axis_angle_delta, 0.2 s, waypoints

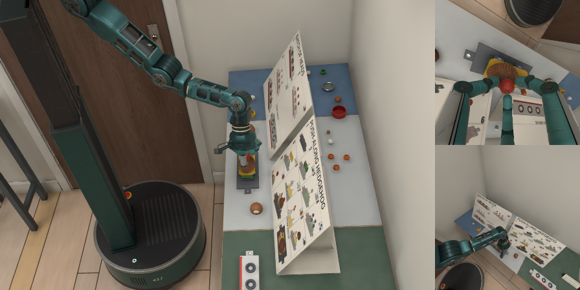R 472 -314 98, 7 23 -97, 29 93 24, 35, tips 0 -26 152, 22 13 152, -23 13 152. Base. Camera 292 -1454 1417, 5 68 -73, 97 -21 -12

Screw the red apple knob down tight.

position: 0.0 0.0 0.0; rotation: 0.62 -0.29 -0.73 0.2; gripper: 3.0; thumb: 0.0 0.4 0.0; index: -0.3 -0.2 0.0; middle: 0.4 -0.2 0.0
base: 0.0 0.0 0.0
